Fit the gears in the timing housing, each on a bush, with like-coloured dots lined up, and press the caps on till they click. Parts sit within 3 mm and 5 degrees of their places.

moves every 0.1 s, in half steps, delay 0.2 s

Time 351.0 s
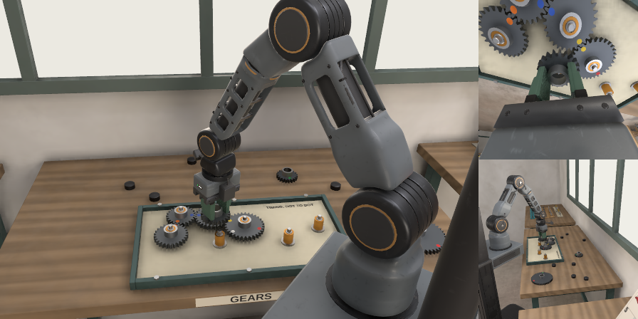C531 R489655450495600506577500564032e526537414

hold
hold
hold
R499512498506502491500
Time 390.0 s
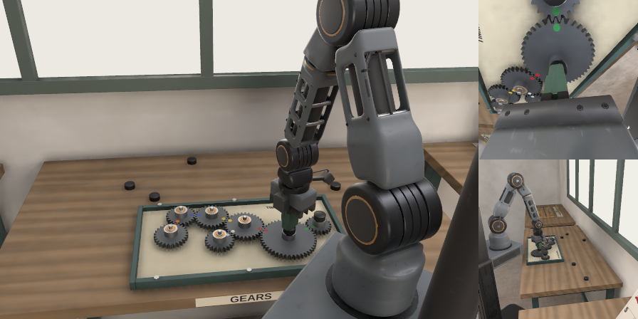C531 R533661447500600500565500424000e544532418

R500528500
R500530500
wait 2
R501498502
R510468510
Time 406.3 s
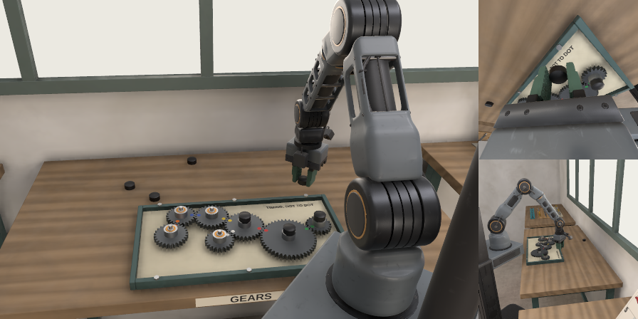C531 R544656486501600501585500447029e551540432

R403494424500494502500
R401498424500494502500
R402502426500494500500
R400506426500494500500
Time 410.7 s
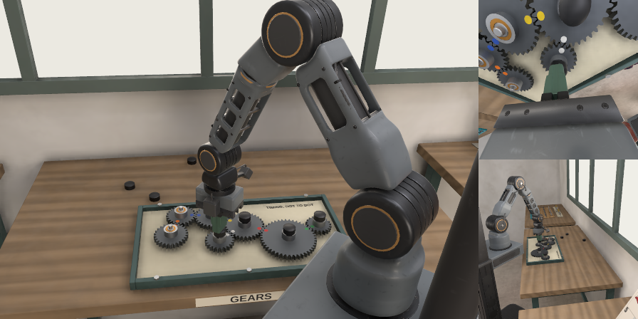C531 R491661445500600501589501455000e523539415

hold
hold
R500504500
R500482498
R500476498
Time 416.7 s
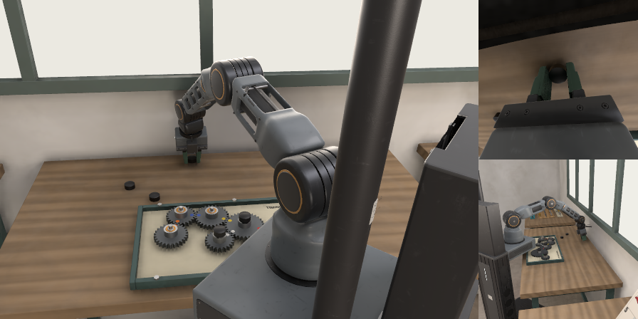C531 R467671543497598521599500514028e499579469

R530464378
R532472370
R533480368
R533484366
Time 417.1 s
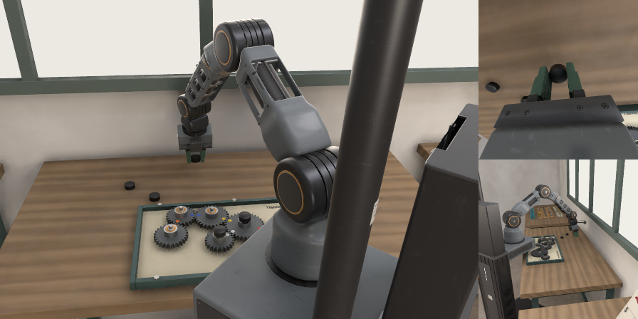C531 R472661523497597522599500514028e502557458

R533486364
R533488366
R533492364
R531498367
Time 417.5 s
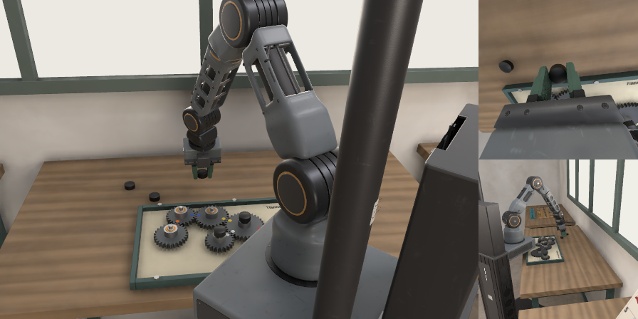C531 R479657495497598522599500514028e506541444

R525504393
R518510424
R509510459
hold
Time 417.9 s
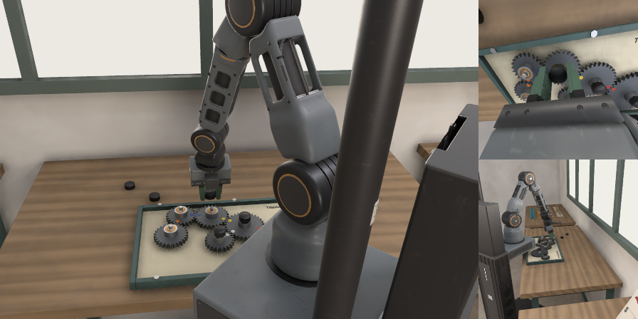C531 R485657470497598522599500514028e509532431

R500502498
hold
hold
R500512500500502500500
R500524500
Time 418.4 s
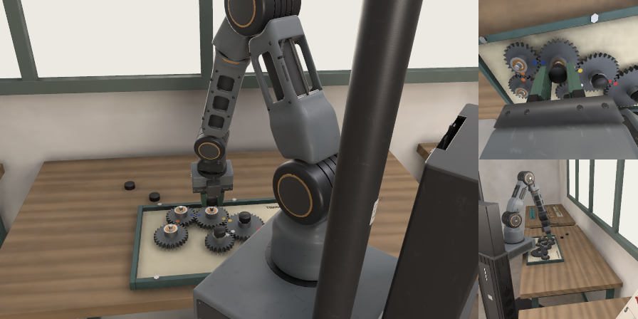C531 R485658467497598521599500514028e509531430

R500528502500502500500
R500522502
R500512500
hold
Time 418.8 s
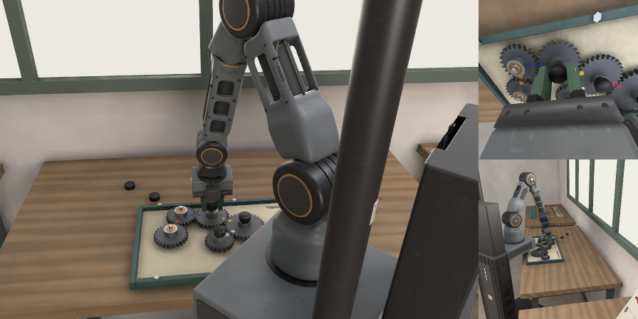C531 R485662467498598521599500513029e506534433

hold
R500500500500500500514
hold
hold
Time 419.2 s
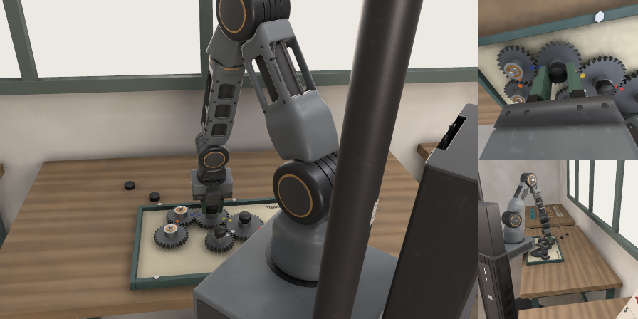C531 R485663467498598521599500513028e505535434

hold
hold
hold
hold
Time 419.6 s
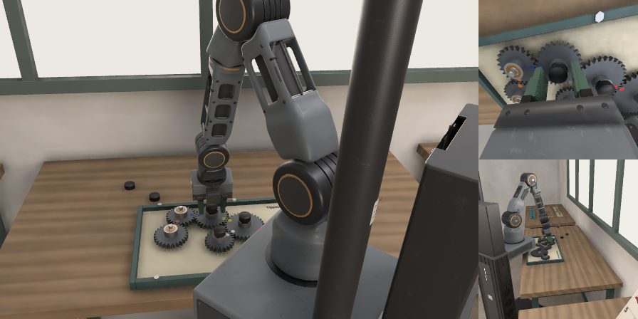C531 R485663467498598521599500513042e505535434

hold
R503494503497500497500
R501486502490500498500
R499484504488502499500
R499484504488502499500
R500488500484500498500
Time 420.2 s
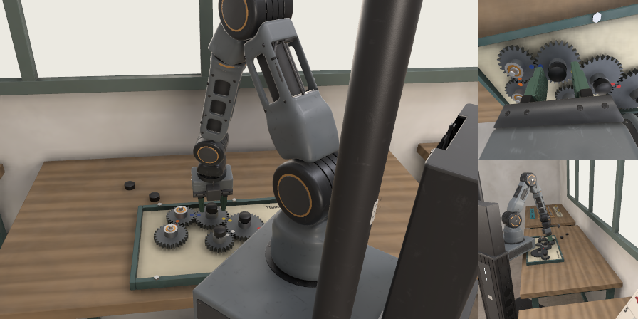C531 R486661467499599517599499512042e506534434

R499494496478500499500
R499498496478500499500
R499500498
hold
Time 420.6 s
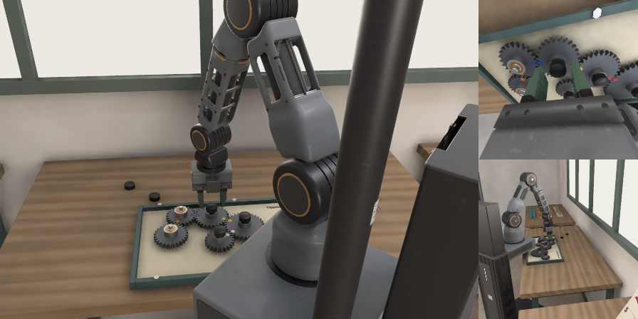C531 R486660467500600504599500512042e508534434

hold
R500500500498500500460
R500500500498500500460
R500500500500500500460
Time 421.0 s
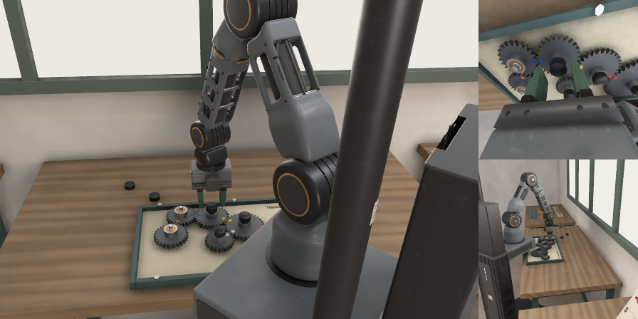C531 R485659467500600501599500512042e508534435

R500500500500500500460
hold
hold
hold
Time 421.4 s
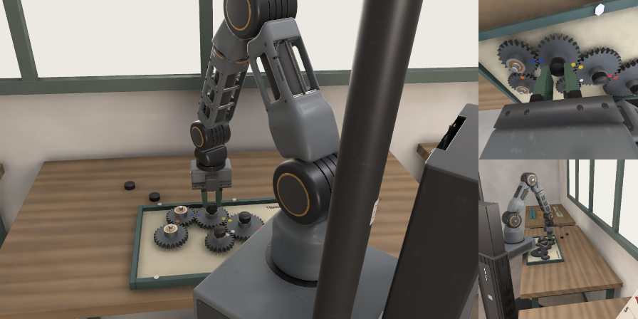C531 R485659467500600500599500512018e508534435

hold
R500502500
R500510500
R500516500
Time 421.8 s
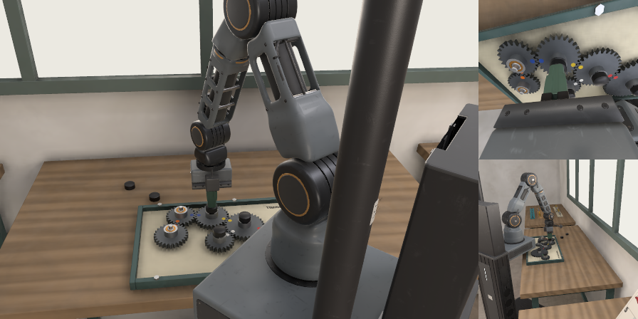C531 R485660467500600500599500512000e508534435

R500518500
R500524500
R500528500
R500530500
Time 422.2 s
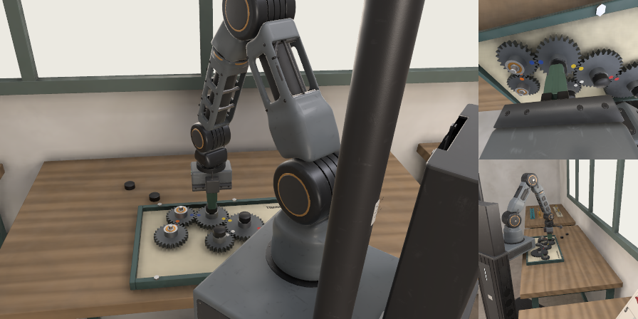C531 R486661467500600501599500512000e507535436

hold
hold
R500502500
R493476504
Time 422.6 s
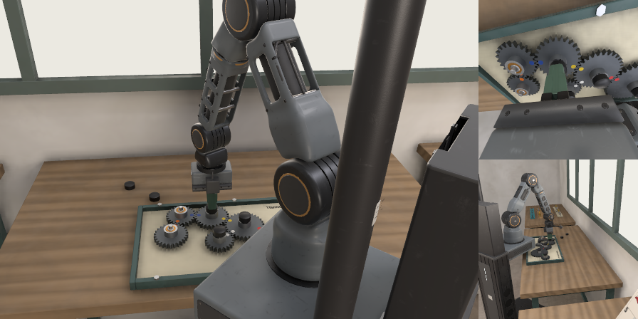C531 R486661467500600501599500512000e507535437

R466456521
R440454539502500500540
R417478557500500500540
R408504561500500500540
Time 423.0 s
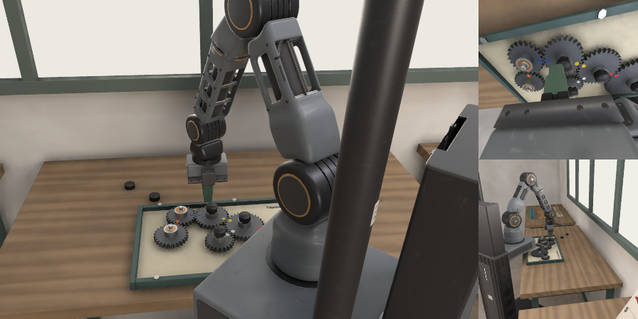C531 R481655470500600500599500512000e508534434

R408522561500500500540
R408530559500500500540
R410536559
R413536558
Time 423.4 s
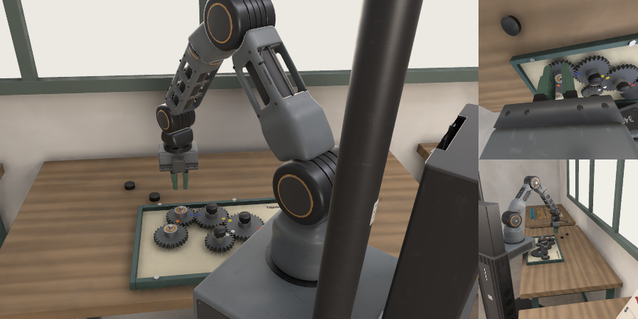C531 R462656482501600500599499512019e500541439

R430530547
R451520534
R476510515
hold
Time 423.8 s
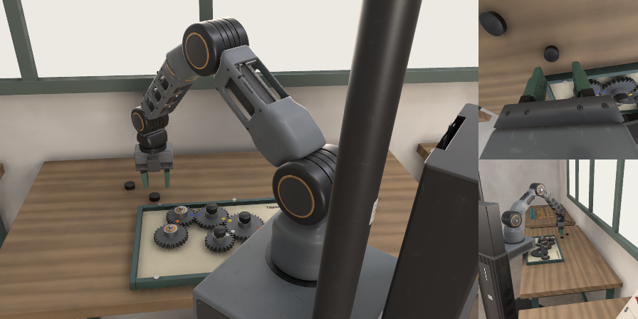C531 R446663493501600500599499512046e489555447

R500500502
hold
R502504500
R500522500500500502500
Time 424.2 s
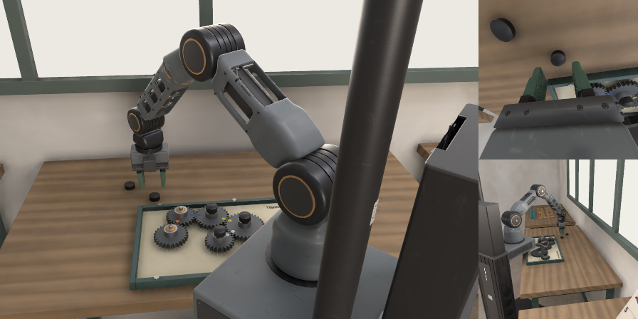C531 R444664494500600500599500512046e487558448

R500542500
R500552502
R500548500502500500460
R500532500502500500460
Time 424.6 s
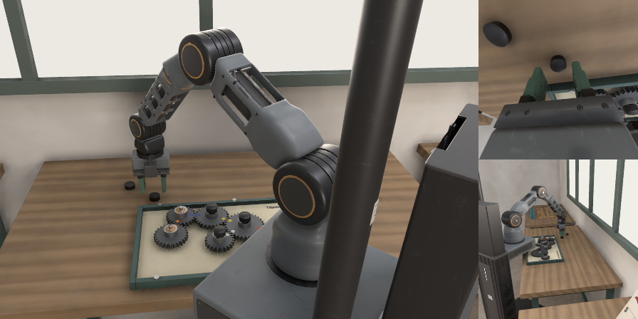C531 R444670494500600500599500512046e487560449

R500516500500500500460
hold
hold
R500500500500500500463
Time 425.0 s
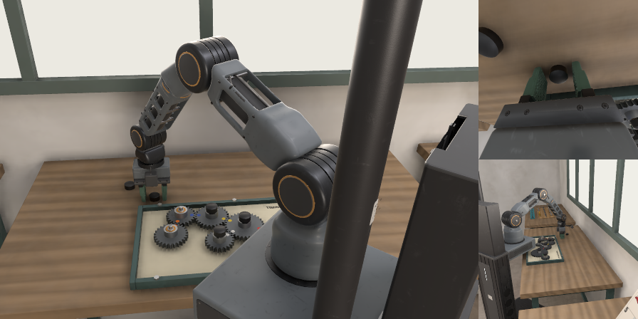C531 R444675495500600500599500512041e485564451

hold
hold
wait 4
R500474500
R503446495
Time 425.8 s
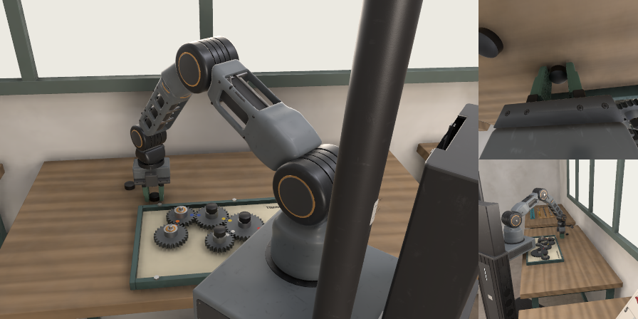C531 R444675495500600500599500512029e485565451

R517426479
R535426457
R551440438
R563462422
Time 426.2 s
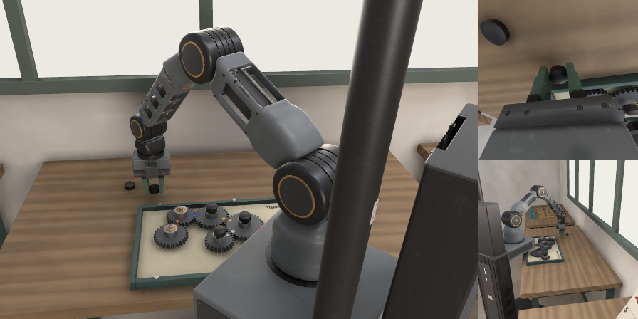C531 R446666493499600501599500512029e488557448

R566484417
R566496419
R554506434
R537508455
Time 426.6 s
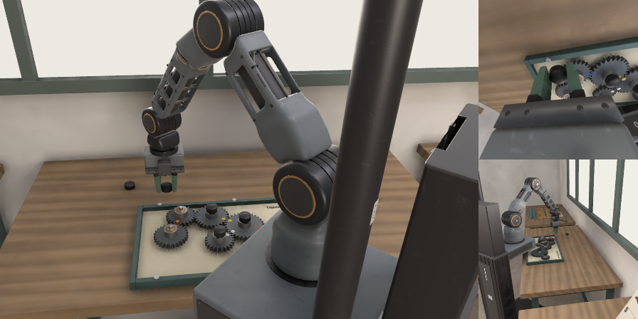C531 R458657478499600501599501512029e496542438

R518506477
hold
R500500500
hold
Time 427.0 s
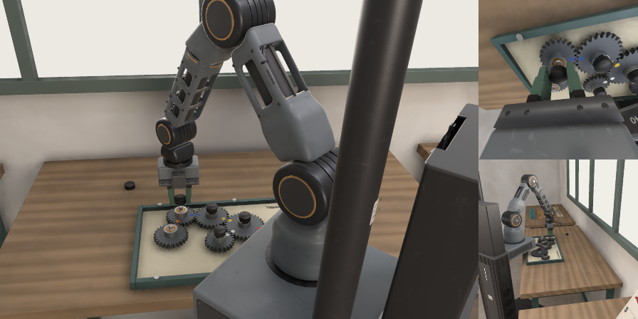C531 R466658468500600500599500512029e499538434

R500502500
R500514500500502500500
R500524502
R500528502
R500522500
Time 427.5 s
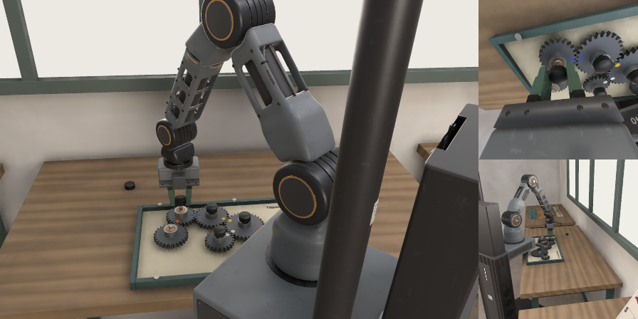C531 R466659468500600500599500511029e499538435

R500514498
hold
hold
hold
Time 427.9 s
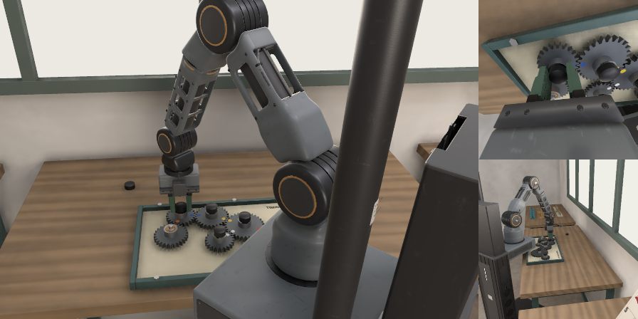C531 R466664468500600500599500511029e497541437

R500502500500500500513
hold
hold
hold
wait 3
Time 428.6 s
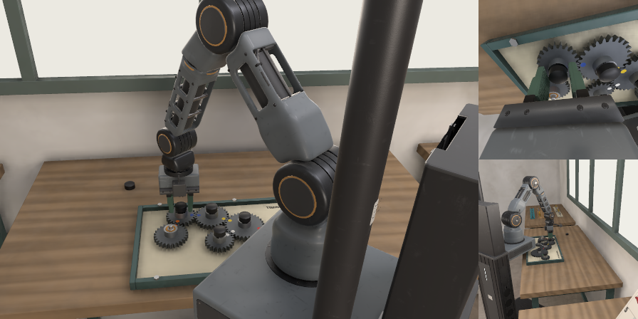C531 R466664468500600501599500511040e496541437

hold
R500482500
R500468500500502500460
R500474498500502500460
R500492500500500500460
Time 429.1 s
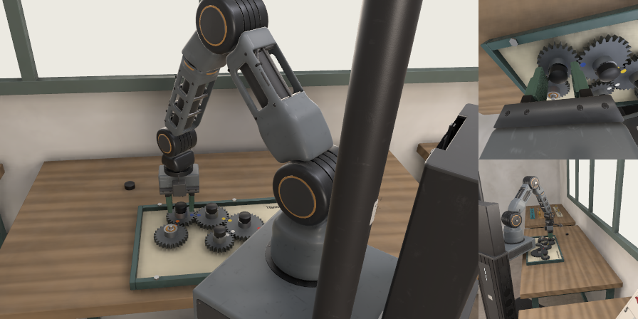C531 R466663468500600500599500511042e497540436

hold
hold
R500500500500500500465
R500500500
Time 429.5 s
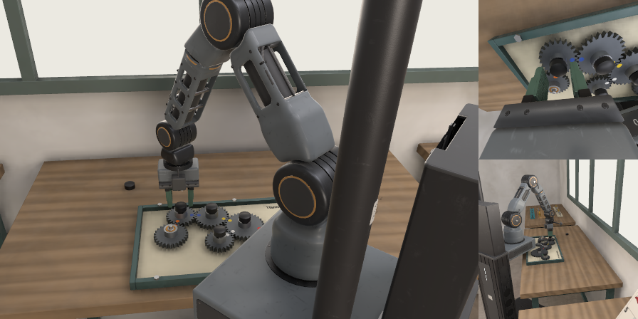C531 R466660468500600501599500510035e499538435

hold
hold
hold
hold
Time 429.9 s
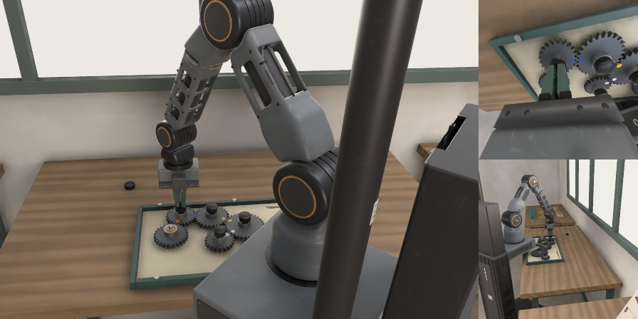C531 R466660468500600501599500510000e499538435

R500506500
R500514500
R500520500
R500522500
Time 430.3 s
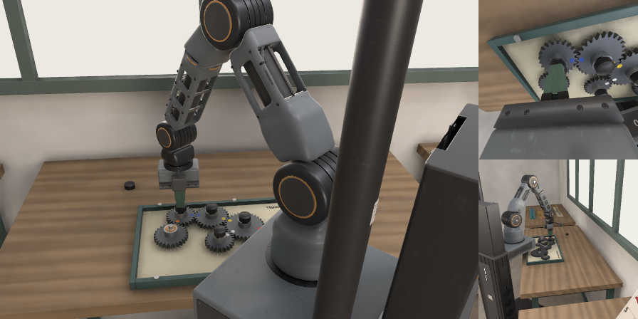C531 R466661468500600501599500510000e498539435

R500528500
R500532500
R500534500
hold
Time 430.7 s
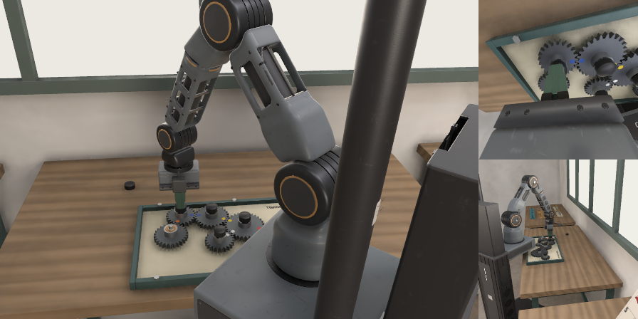C531 R466661468499600501599501510000e498539436

hold
R500506500
R495480505
R476458525
R452448546500500500540
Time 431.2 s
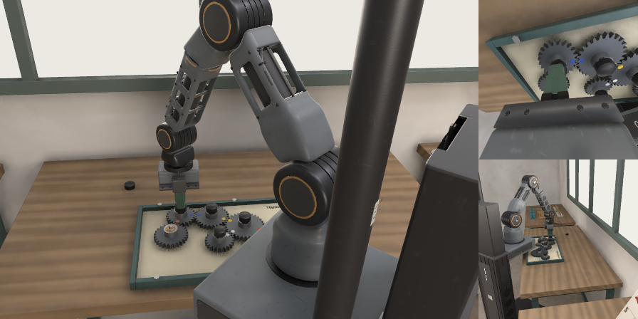C531 R466661468500600500599500510000e498539435

R434470565500500500540
R426496571500500500540
R424514573500500500540
R424522573500500500538
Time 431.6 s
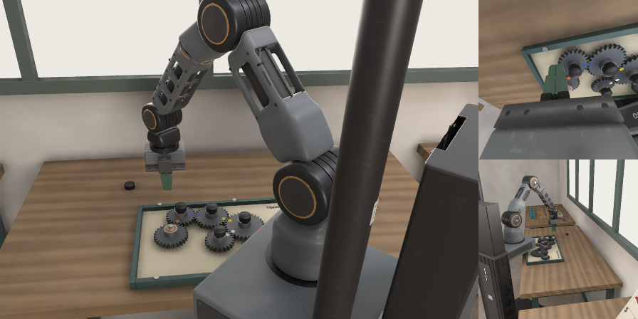C531 R455653478500600500599500510004e497540436

R423528575
R425530575
R425532575
R426530571501502502500
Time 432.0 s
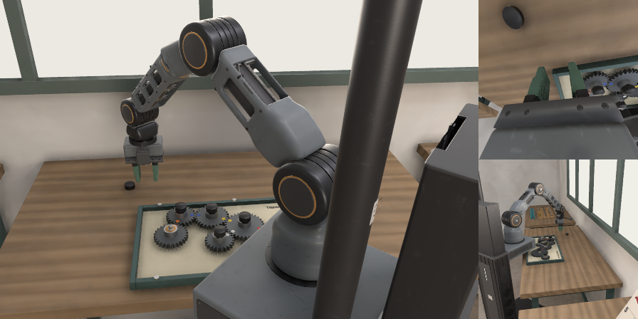C531 R439658493500600500599500510040e488554445

R442524556
R460516540
R479508522
R492504506
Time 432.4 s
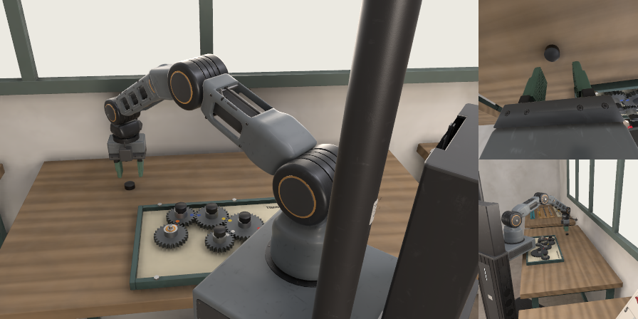C531 R426663507500600500600500509046e480574452

hold
R500500500
R500504500
R500522500
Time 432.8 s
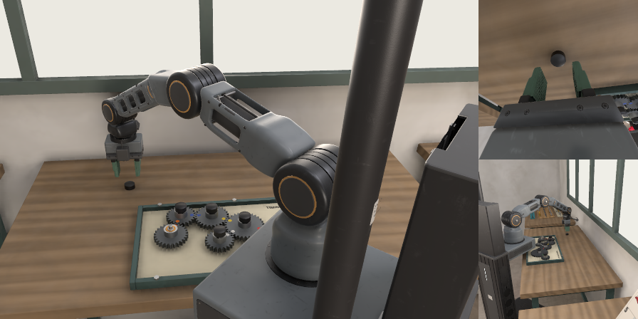C531 R424664508499600500600501509046e479579453

R500540500500498500500
R500550500
R500548500500500500460
R500532500500500500460
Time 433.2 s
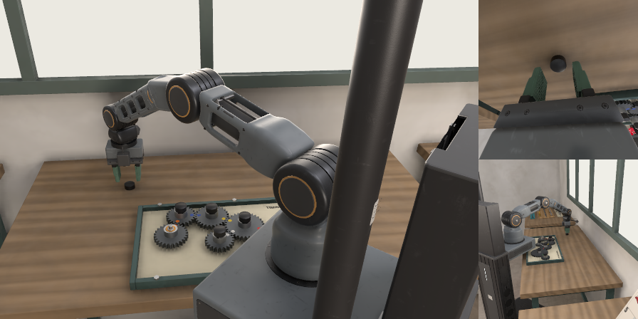C531 R424670508500600500599500510046e479582454

R500516500500500500460
hold
hold
R500500500
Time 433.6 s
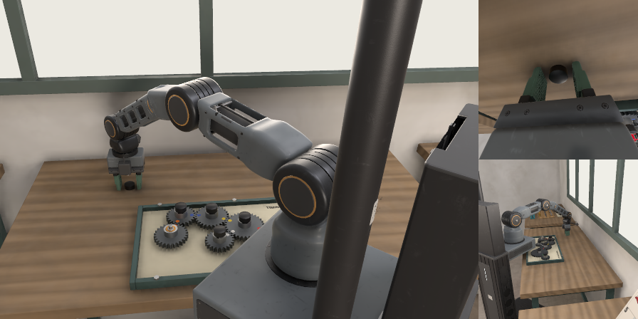C531 R424676508500600500599500510046e478587455

R500500500500500500461
hold
hold
R503472495
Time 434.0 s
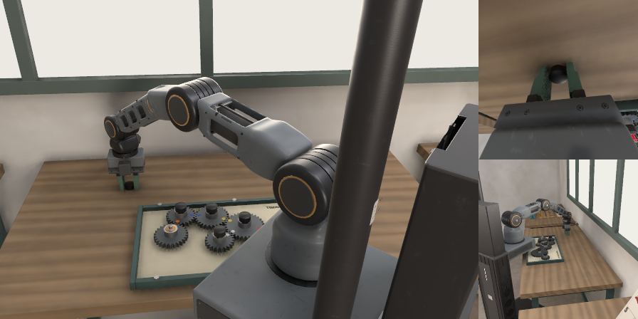C531 R424676508500600500599500510029e478587455

R510444484
R526432457
R548442427
R560450407
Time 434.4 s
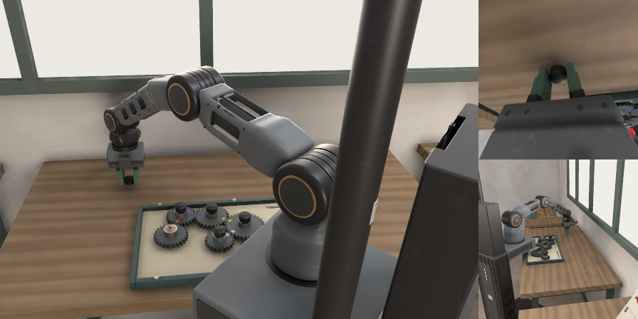C531 R426668506499600501599501510028e479581454

R564460402
R565470398
R565474396
R567478394
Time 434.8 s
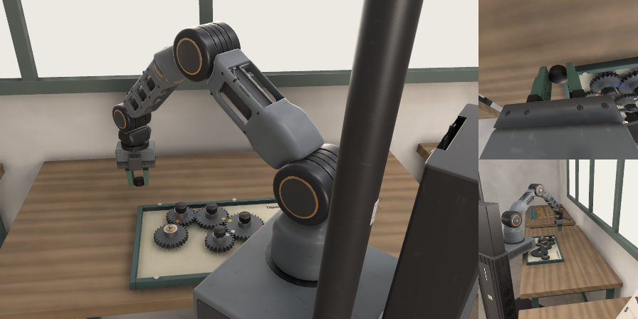C531 R438659487499600501599501510028e485556444

R567484394
R565496396
R565510398
R552520418
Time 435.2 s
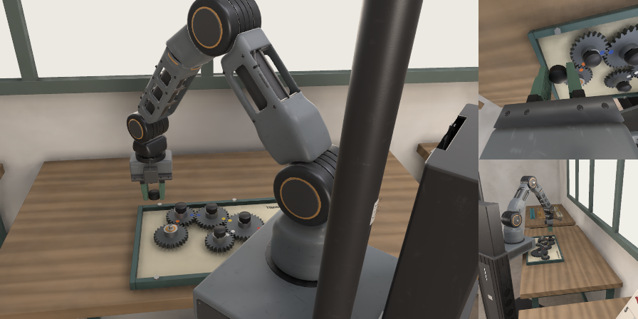C531 R452654465499600501599501510028e493540432

R536522443
R519516472
R506506491
hold
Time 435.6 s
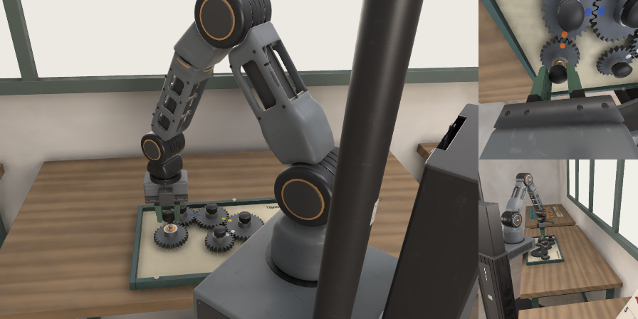C531 R461658449499600500599500510028e497535425

hold
hold
R500514500500502500500
R500526500
R500528500
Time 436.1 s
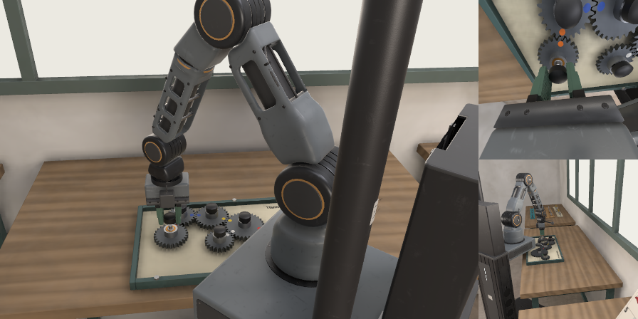C531 R462659449499600500600501510028e497535425

R500520500
R500512500
hold
hold
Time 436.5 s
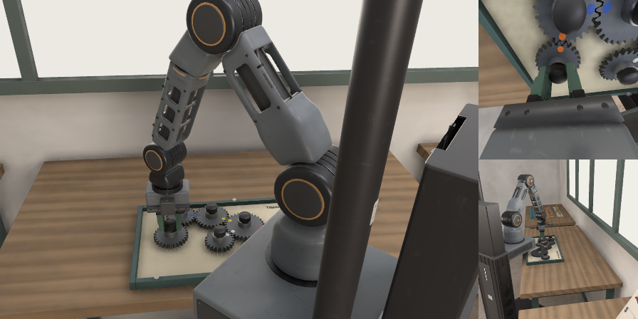C531 R462664449500600500600500509028e494538427

hold
R500500500500500500514
hold
hold
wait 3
